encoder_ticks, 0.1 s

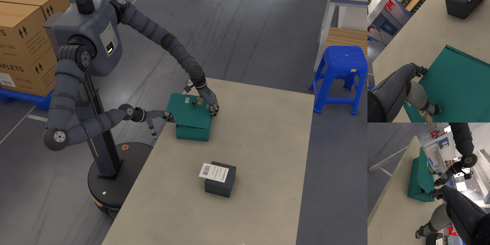R joints 4 66 -48 132 9 -34 4, 388 -190 133, 49 -11 -86, 40 91 11, 96, tips 15 -12 123, 21 104 125, 4 106 126, -13 107 122, -28 104 102. L joints 45 14 -62 80 33 -76 38, 538 13 85, -28 6 -96, -92 28 28, 96, tips 16 10 123, 21 -106 124, 4 -107 125, -13 -106 121, -28 -104 102. Torso joints 821. Base. Camera 799 -1213 1264, -20 68 -71, 97 22 -7
2094,2795,1498,3548,2156,1664,2088,96,15,-12,123,21,104,125,4,106,126,-13,107,122,-28,104,102,2556,2207,1341,2961,2426,1185,2484,96,16,10,123,21,-106,124,4,-107,125,-13,-106,121,-28,-104,102,821,0,0,2048

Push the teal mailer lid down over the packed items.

2054,2764,1537,3571,2128,1585,2170,96,15,-12,123,21,106,124,4,105,125,-13,106,122,-28,104,103,2556,2209,1339,2959,2426,1187,2480,86,13,7,123,21,-107,123,4,-106,125,-13,-107,121,-28,-104,102,821,0,0,2048
